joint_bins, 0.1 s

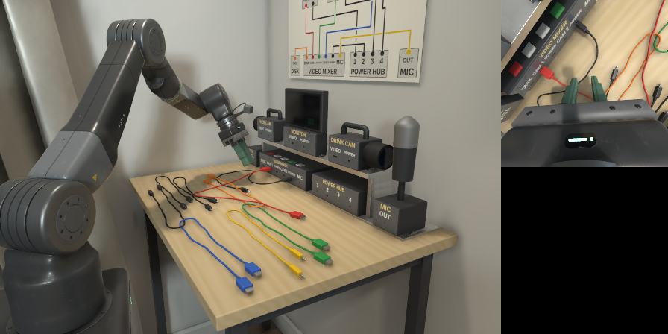R joints -56 56 55 -28 72 105, 556 452 78, 35 -28 -89, -63 -78 -1, 26. Torso joints 369. Base. Camera 207 -629 375, 30 91 -27, 95 -32 -3

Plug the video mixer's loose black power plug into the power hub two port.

128 129 125 133 141 148 60 128 128 128 128
